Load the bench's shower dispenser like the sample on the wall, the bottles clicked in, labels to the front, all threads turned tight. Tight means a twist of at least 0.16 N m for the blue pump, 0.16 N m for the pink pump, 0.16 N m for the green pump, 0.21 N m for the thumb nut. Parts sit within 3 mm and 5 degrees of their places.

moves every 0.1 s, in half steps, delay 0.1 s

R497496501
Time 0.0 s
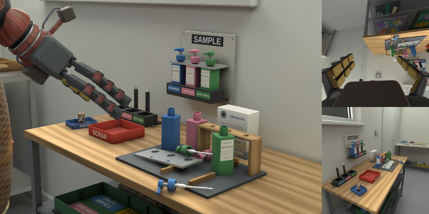C513 R479550466564566540444505583132e409408465

B502504500
B507513500
B514525500
B520536500
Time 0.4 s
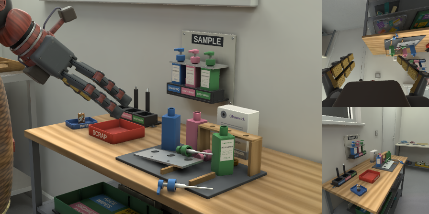C513 R479550471564566540444504583132e409407472

B524545500
B527551500
B529553500
B528552500
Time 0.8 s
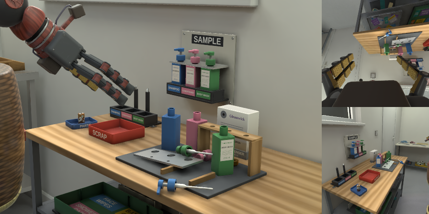C513 R479550494564566540444505583132e409407489

B525547501
R496498494 B521539501
B516529500
B510518500
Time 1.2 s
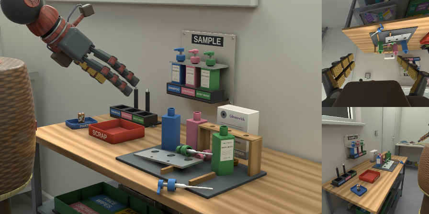C513 R479550516564566539444505583132e410408511

hold
hold
hold
hold
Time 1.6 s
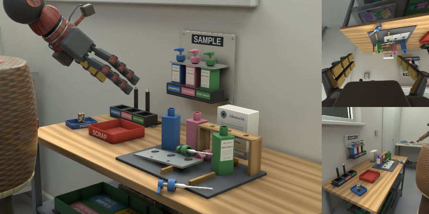C513 R479550517564566540444504583132e410408517

hold
hold
hold
hold
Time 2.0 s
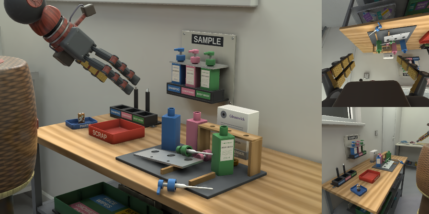C513 R479550518564566540444505583132e410407517

hold
R499504523490490504496
R500512552479478509489
R502520579469468513500
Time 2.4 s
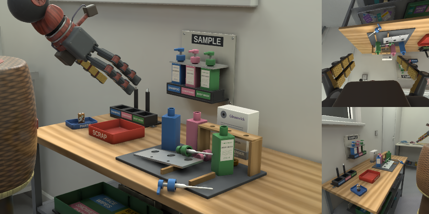C513 R480552523559571539437509578132e411406521

R500526593460458514482
R502528600456452512500
R503528598455450510485
R501528598456450508500
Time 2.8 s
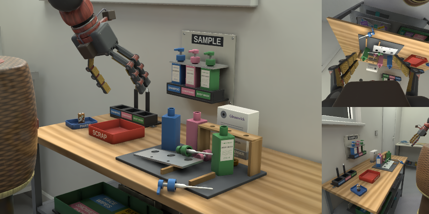C513 R481558542542585532417521552111e414404534

R501528598455448505492
R503528598456446501500
R503528598457446500489
R505526597456448497500
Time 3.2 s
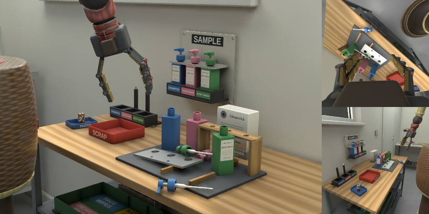C513 R482565563529595514404529507099e419404552

R507526598457448495490
R506526600457448493500
R507526598456450491489
R507526598458452487500
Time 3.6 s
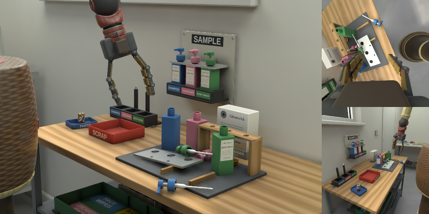C513 R484572585532595493412526460085e427408573

R507526598457452482491
R507526598456454480500
R508526596457456478500
R512526596457460474500
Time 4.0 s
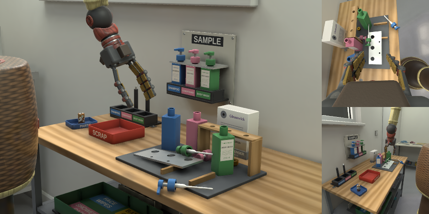C513 R486578607549584476435516426074e430418600

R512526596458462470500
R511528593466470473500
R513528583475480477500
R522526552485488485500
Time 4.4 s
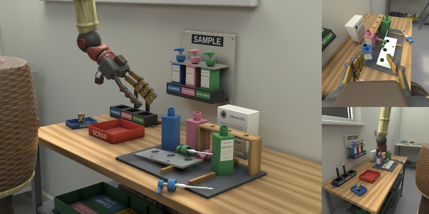C513 R489585631573561468459501409074e425442631

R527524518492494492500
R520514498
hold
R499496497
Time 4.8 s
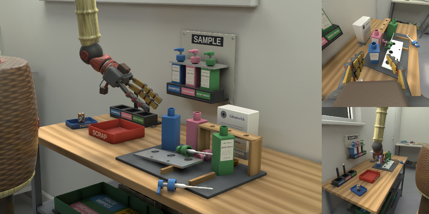C513 R493589634575557467461499408074e426449634

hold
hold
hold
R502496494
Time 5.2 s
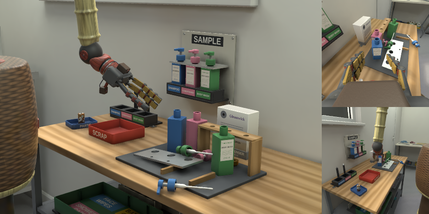C513 R492589635575557468461499408074e426448634

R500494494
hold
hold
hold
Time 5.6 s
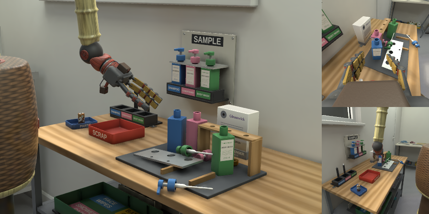C513 R493589634575557468461499408074e426448634

hold
R519506486503498499500
R537516472
R553526461
R560532460503498499500
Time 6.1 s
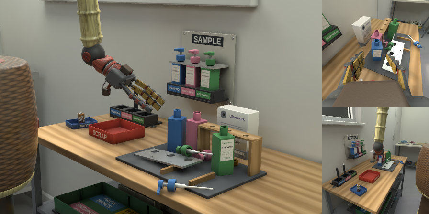C513 R497591632576557469462500408074e430450632

R559536462
R552534469502498501491
R537526478
R525516487501500498486
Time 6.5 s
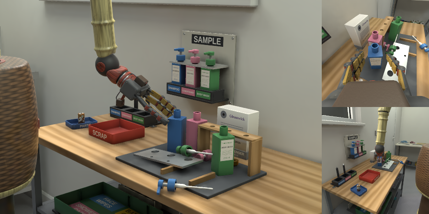C513 R511600624576558470463501407074e443459626

R515510491
R509504495
hold
hold
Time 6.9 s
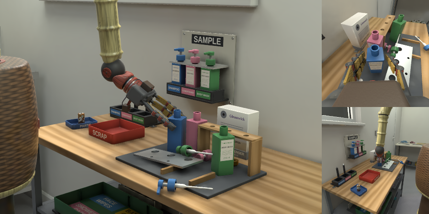C513 R514602623576557470462501407066e445461626

R500496496500500500483
hold
hold
hold
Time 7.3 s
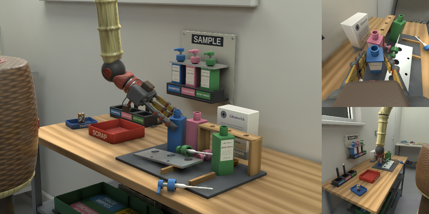C513 R514602622576557470463501407050e445461625

hold
hold
R497494497
R497476497
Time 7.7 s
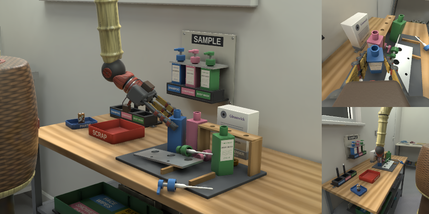C513 R514602623576557470463501407048e445461625

R499456497
R501448498
R499452497
R499470497500500500500
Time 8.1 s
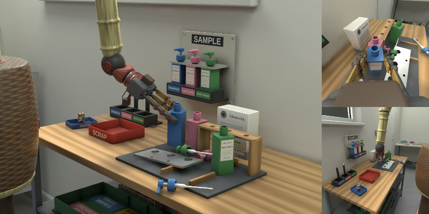C513 R514594622576557470463501407048e442452623

hold
hold
R501496498
R497494501
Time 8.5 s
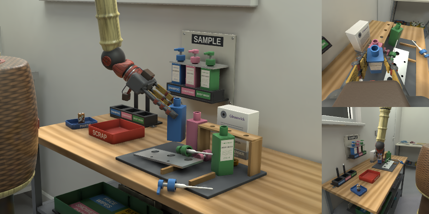C513 R514592622576558470463501407048e442452623

R488486519500494500500
R477478540500488500500
R466472566501480498500
R459470583501476498500
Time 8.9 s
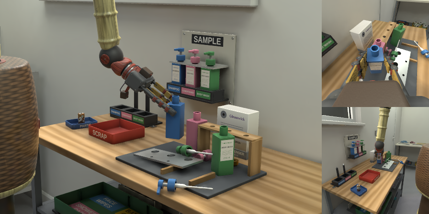C513 R511590629578558475469501405048e437449626

R456472590500474500500
R456478592500472500500
R455482594500472500500
R455486594500472500500
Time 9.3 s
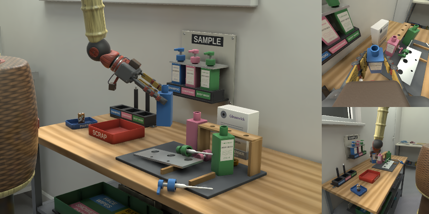C513 R502585647581557489486501401048e429446630

R454486596501472498500
R452488595501470498500
R452490595500470500500
R452492595502472501500
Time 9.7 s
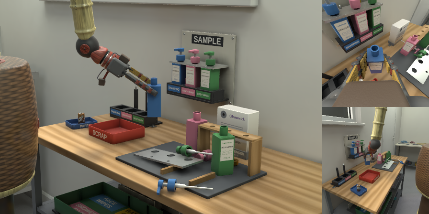C513 R491583671582556508510501400048e418445637

R452492595502472501500
R452494595500470500500
R453496593500470500500
R454498596500472500500
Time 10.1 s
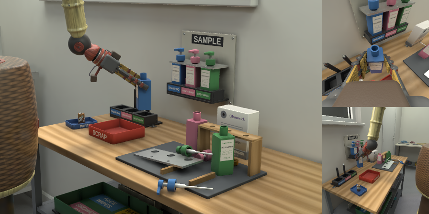C513 R480582692579556525531500405048e411446641

R454498596502472501500
R454498596503470499500
R452502595501470498500
R452504595500472500500
